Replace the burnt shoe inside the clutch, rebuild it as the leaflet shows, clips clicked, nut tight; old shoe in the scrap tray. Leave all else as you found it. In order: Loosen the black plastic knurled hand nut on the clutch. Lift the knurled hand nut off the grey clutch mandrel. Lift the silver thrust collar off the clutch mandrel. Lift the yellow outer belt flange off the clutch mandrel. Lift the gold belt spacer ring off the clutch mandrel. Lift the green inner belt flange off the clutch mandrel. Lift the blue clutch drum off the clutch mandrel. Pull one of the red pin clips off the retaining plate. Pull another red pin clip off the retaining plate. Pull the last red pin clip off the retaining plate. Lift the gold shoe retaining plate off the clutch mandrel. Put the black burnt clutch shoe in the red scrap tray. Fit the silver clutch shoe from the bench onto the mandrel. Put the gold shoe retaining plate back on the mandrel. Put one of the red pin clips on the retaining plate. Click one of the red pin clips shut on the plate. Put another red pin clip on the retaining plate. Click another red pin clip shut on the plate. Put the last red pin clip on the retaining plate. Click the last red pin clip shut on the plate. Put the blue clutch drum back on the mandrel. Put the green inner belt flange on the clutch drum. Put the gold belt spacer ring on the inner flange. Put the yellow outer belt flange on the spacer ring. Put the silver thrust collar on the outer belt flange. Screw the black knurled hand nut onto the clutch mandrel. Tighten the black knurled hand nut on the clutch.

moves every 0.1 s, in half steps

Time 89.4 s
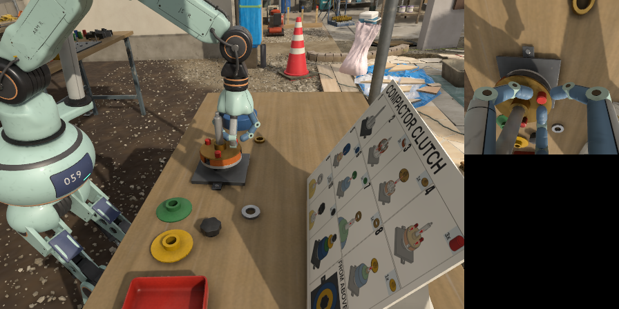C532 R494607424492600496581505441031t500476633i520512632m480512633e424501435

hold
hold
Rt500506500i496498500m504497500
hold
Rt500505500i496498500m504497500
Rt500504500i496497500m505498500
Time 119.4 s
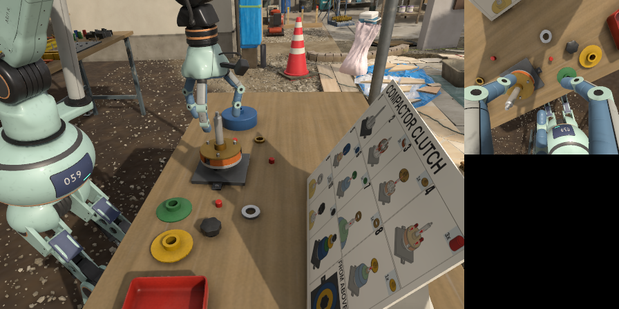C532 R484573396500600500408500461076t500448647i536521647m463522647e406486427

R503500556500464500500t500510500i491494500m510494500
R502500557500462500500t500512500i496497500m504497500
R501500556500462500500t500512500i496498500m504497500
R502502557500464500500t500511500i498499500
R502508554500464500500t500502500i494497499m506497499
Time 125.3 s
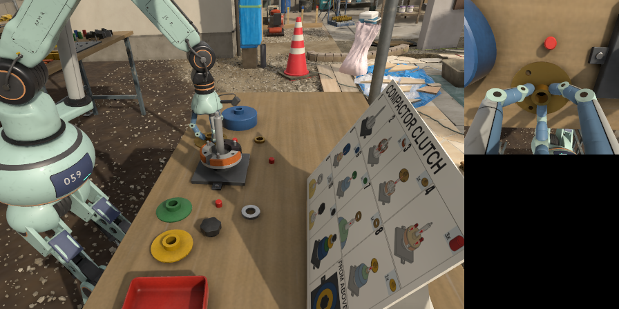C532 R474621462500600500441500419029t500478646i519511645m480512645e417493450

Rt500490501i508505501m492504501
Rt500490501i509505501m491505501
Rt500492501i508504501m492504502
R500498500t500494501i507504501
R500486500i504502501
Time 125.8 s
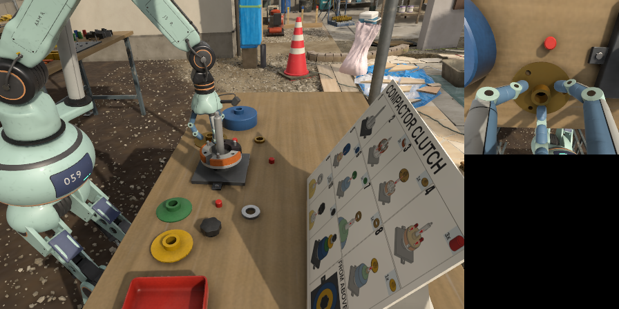C532 R474621462500600500441500419051t500466646i529517646m472516646e417493450

R500468500t500506498i492496498m507496498
R498448499t500514497i483491495m516491495
R498430499t500503500i498499500m502499500
R500416500t500502500i498499500m502499500
R501406498t500495502i507504503m493504503
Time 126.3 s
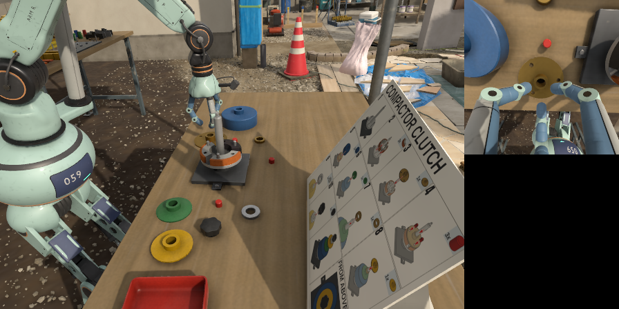C532 R473608462500600500441500419036t500473645i521513645m478512645e409485449

R502402494
R502402487
R505404475
R509416458
R516432438
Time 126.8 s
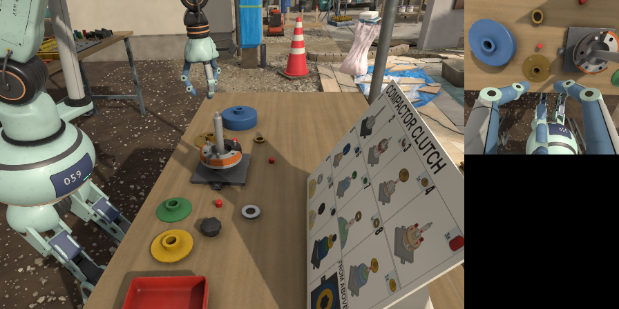C532 R475580456500600500441500419045t500469647i526516647m473515647e398478446

R521454420
R523478409
R525494406
R524500408
R521502415
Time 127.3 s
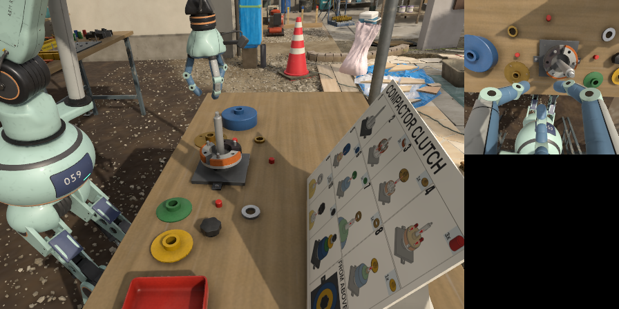C532 R480573435500600500441500419046t500469647i526516647m473515647e400480439

R518502430
R513504449
R509506465
R506504480
hold
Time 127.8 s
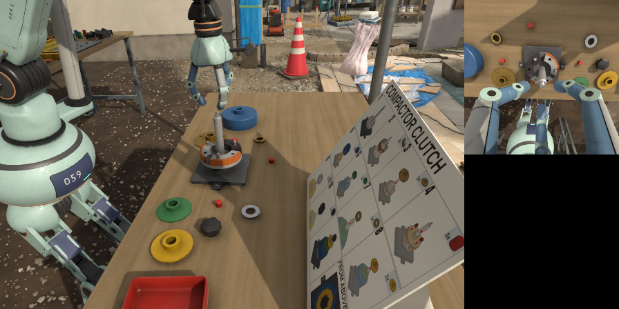C532 R484574420500600500441500419046t500469647i526516647m473515647e404483435

hold
hold
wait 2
Rt500505502i508504501m493505501
Ri509505502m491505502
Rt500505502i509505502m491505502
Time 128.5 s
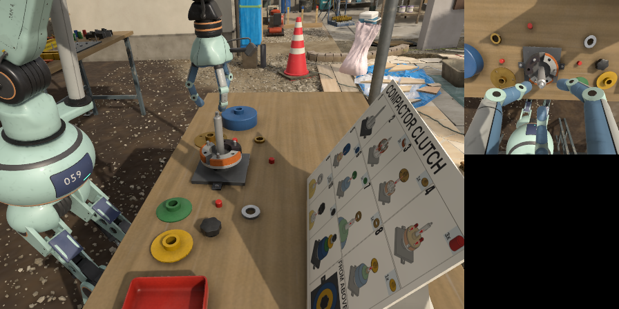C532 R484575420500600500441500419053t500474649i533519648m467519648e404483435

Rt500507500i508505500m492504500
Rt500508500i507504500m494504500
Rt500509498i506504499m494504499
Rt500509498i507504499m494504499
Ri507504499m494503499
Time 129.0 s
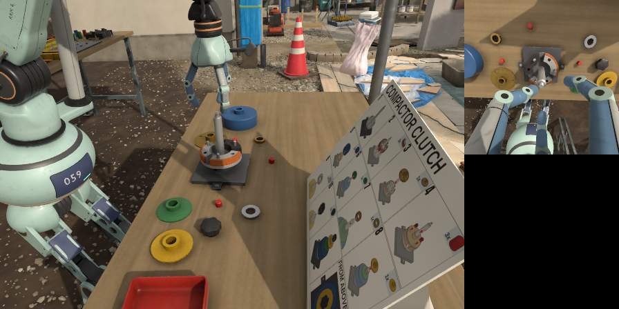C532 R484575420500600500441500419060t500486647i543525648m457525648e404483435

Ri507504499m494504499
Ri506503499m493504499
Rm495503499
hold
hold
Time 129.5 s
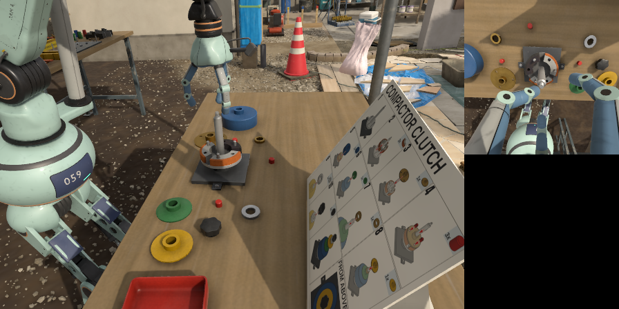C532 R484575420500600500441500419069t500488647i550529647m450529647e404483435

R508498510497500501500
R517494521495502504500
R529496539491504506500
R537506549490504508500
R535534545491502506500
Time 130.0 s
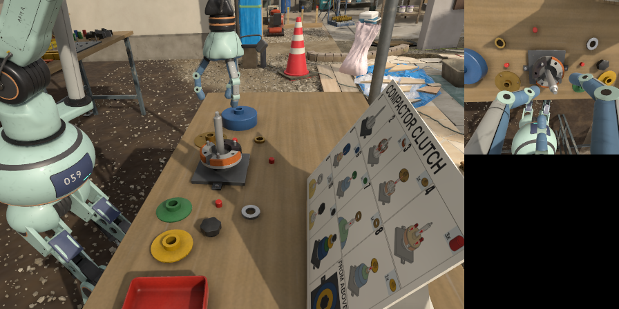C532 R491575428495600493439492421069t500488647i550529647m450529647e409486438

R526564530495502504500
R513582513
R502586504
R500590500
R500586500
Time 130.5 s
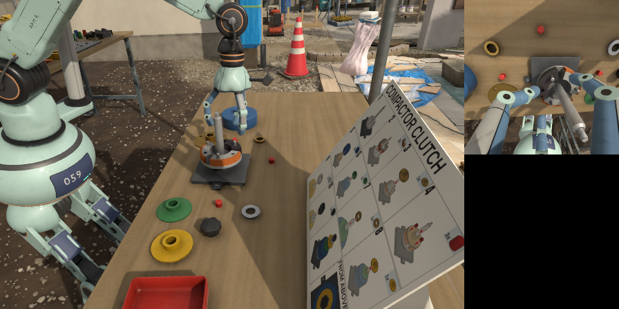C532 R493598431494599492439490421069t500488647i550529647m450529647e419495440

R500574500
R501560498
R500542500
R500528500
R500514500
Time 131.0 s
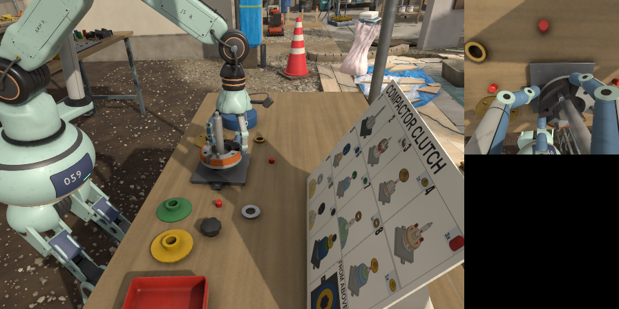C532 R493610431494599492439490421069t500488647i550529647m450529647e424500439

hold
hold
hold
Rt500509497i490495500m510494500
hold
Rm510494500
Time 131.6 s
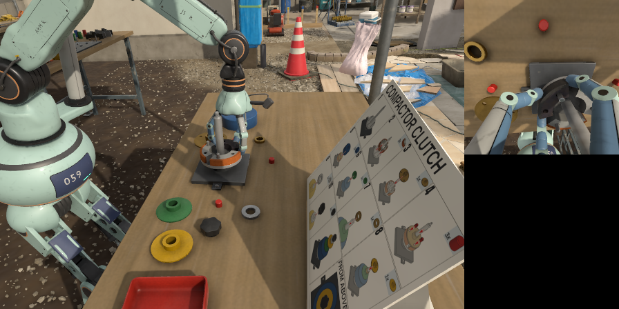C532 R493610431494599492439490421058t500494645i545526647m455526647e424500439

Rt500505498i492495500m512493499
Rt500508497i489492499
Rt500509496m512493499
Rt500511495i489492499
Rt500512494m512492499
Rm511492499
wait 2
R500490500
R500480500
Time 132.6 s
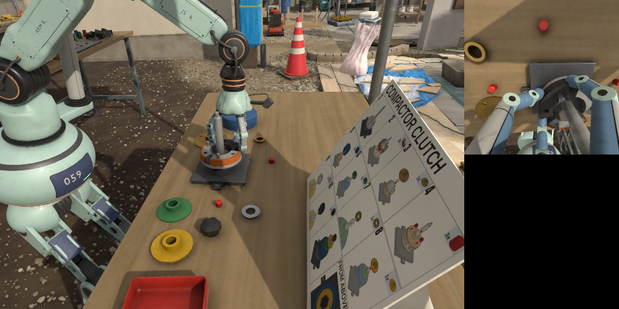C532 R493610431494599492439490421056t500496645i544526647m455527647e424500439

R500474500
R500472500
R500470500
R500472500
R498474499499500502500
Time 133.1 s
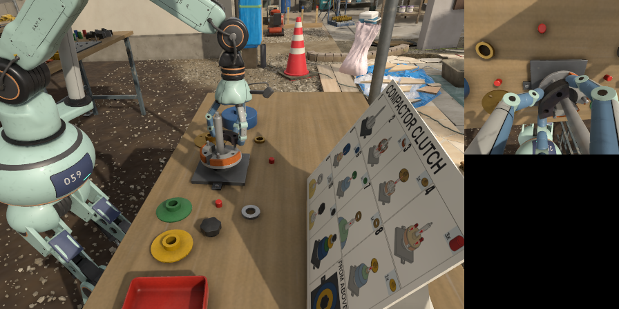C532 R493603431494600492439490421056t500496645i544526647m455527647e421497439

R498478499
R500486500
hold
hold
hold
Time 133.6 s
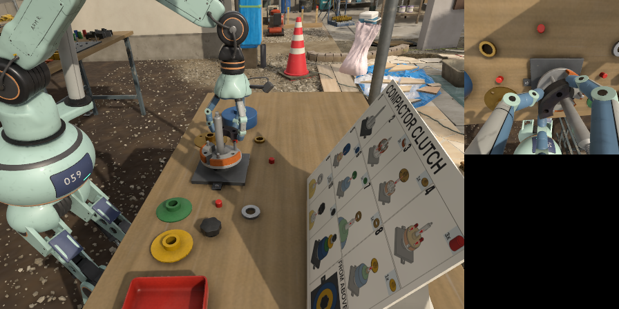C532 R493600431494599492439489421056t500496645i544526647m455527647e420496440

R500484500
R500468500
R499450502
R499434502
R500420500
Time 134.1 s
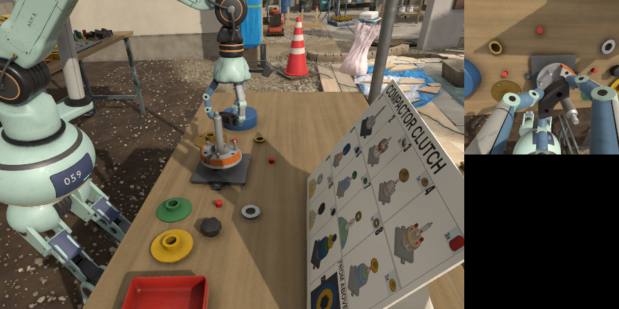C532 R493587431494599492439490421056t500496645i544526647m455527647e417493440

R498416496
R494422481500492500500
R489438459500482500500
R486466439499472502500
R485486427499466502500
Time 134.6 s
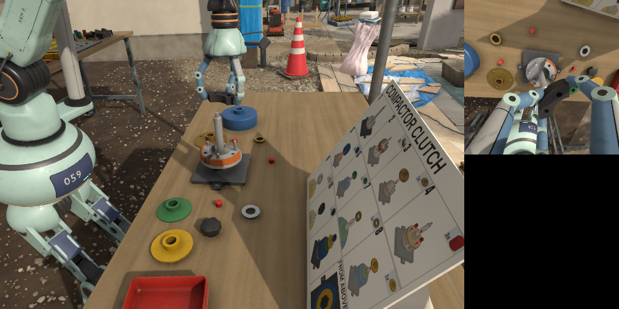C532 R491572421495599491452490413056t500496645i544526647m455527647e410487438

R482498420499464502500
R479500420500464500500
R479500420498464499500
R482498420498462499500
R482498423499462502500
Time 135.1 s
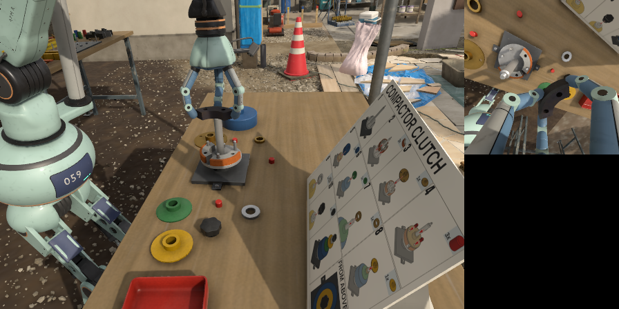C532 R486572399499599490485490402056t500496645i544526647m455527647e406486431

R482498420499462502500
R482500420497464501500
R479500420498464499500
R481498422500464500500
R482498420499464502500
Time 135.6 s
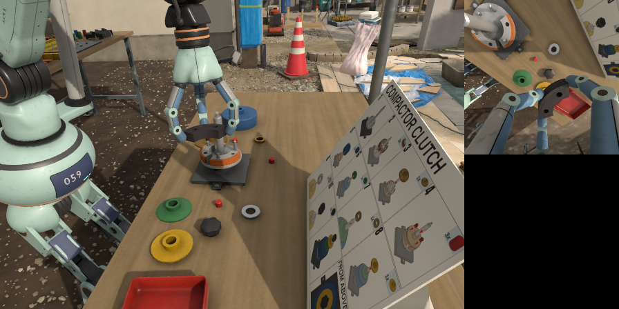C532 R481572377502600490519490402056t500496645i544526647m455527647e404486423

R482502420497462501500
R481502422497462501500
R481502424500464500500
R481504424500464500500
R482504423497464501500
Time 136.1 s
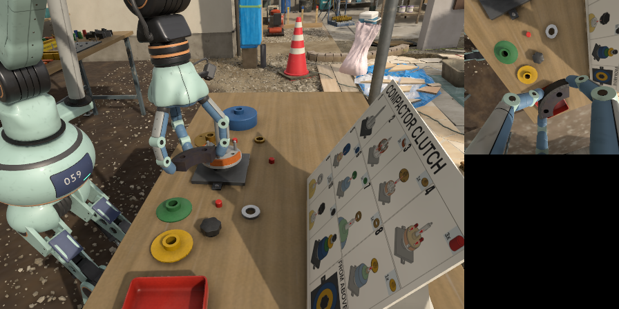C532 R476573356505599492551490415056t500496645i544526647m455527647e404490414

R483506426497464501500
R483508426498462499500
R483510426498462499500
R482512427499464502500
R483514428499464502500
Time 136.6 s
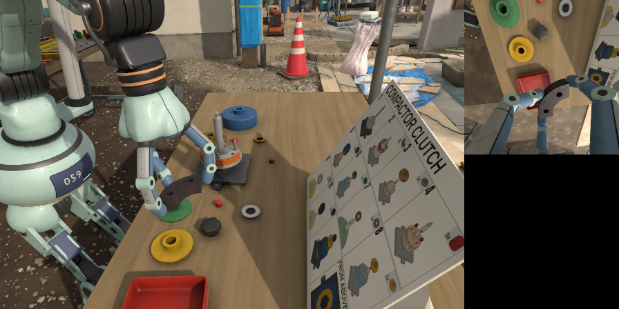C532 R471576336508599494577490437056t500496645i544526647m455527647e405498402

R484516431498464499500
R483518433498464499500
R484522434500462500500
R486528435499462502500
R486534439497464501500
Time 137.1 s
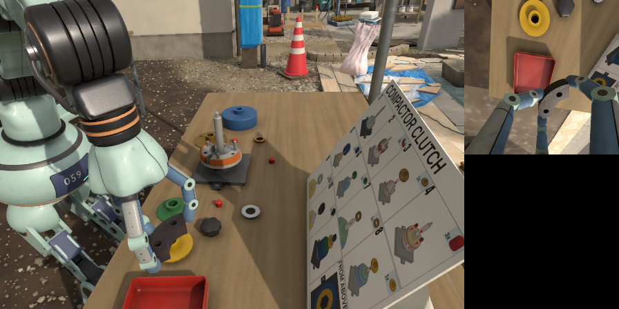C532 R467582320509600497593490464056t500496645i544526647m455527647e406511389

R487538445498464499500
R488548451500464500500
R492560458500464500500
R495564475498472499500
R500562490498478499500
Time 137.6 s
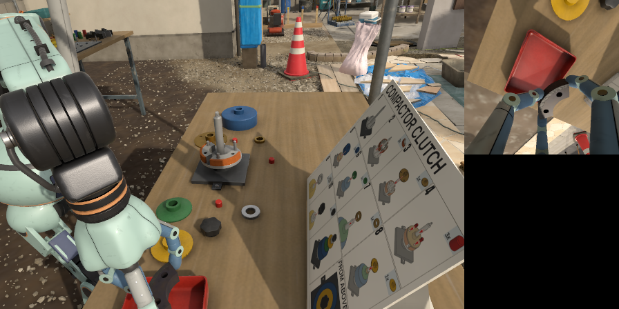C532 R465598308511599500599489497056t500496645i544526647m455527647e407529379

R499544497498486499500
R500530500500492500500
R500514500500496500500
hold
hold
hold
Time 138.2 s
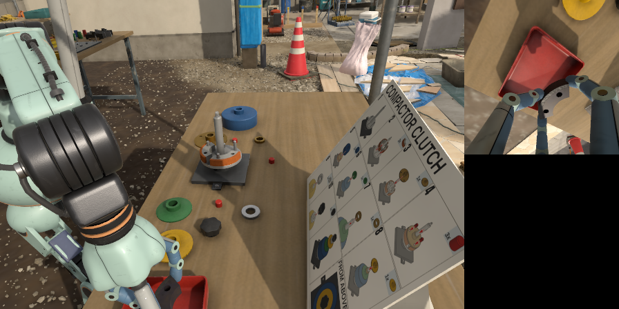C532 R465604308511599500599489503056t500496645i544526647m455527647e407532378

hold
R498512499500502500500
R497526498500504500500
R495542497500504500500
R495552497500504500500
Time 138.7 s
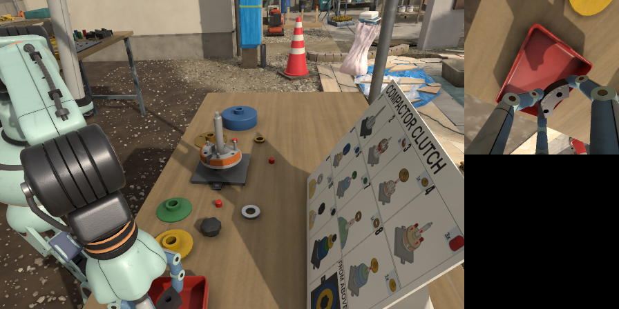C532 R464611307510599500599490501056t500496645i544526647m455527647e407533377

R497556498
R501548498
R500536500
R500524500
R500512500
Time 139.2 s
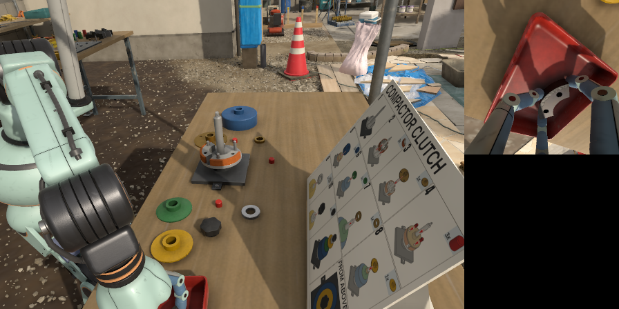C532 R464621307510599500599490500056t500496645i544526647m455527647e408538376

hold
R500500500
hold
Rt500495500i509505500m491505500
Rt500493500i512507499m488507499
Rt500493499i512507499m488507499
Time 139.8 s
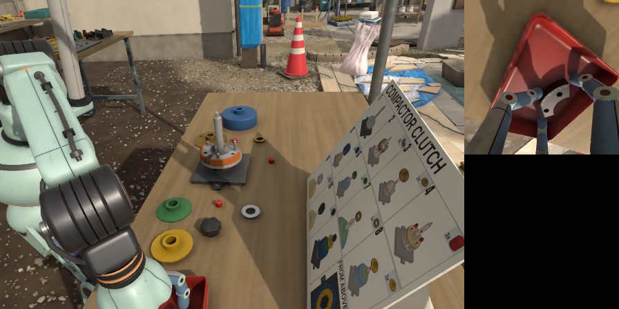C532 R464621307510599500599490500071t500492645i552531647m447532647e408538376

Rt500494500i509505499m491505499
R500502500t500499501i502501500m498501500
Ri499499500m502499500
Rt500504502i497498501m503498501
Rt500506501
Rt500506500
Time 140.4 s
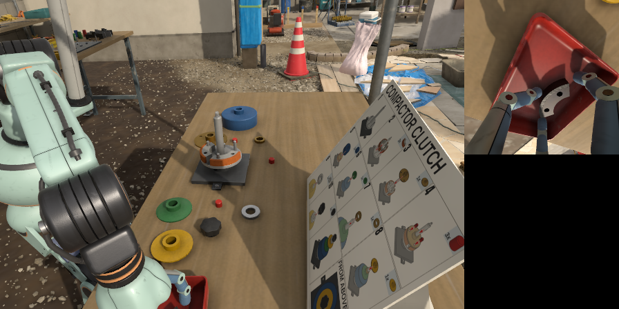C532 R464621307510599500599490500074t500493646i555532647m445533647e408538376

Rt500502501
Rt500497501
Rt500492501
Rt500493500
R500500500t500493499
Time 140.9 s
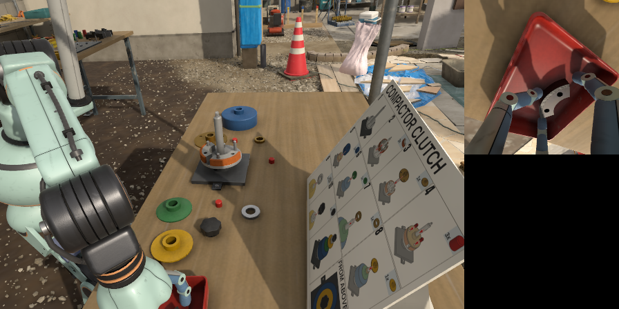C532 R464621307510599500599490500074t500492645i554532647m445533647e408538376

R500488500t500492500
R500470500t500494501
R500448500500498500500t500499502
R500430500500494500500t500503501i501500499m500499499
R500412500500492500500
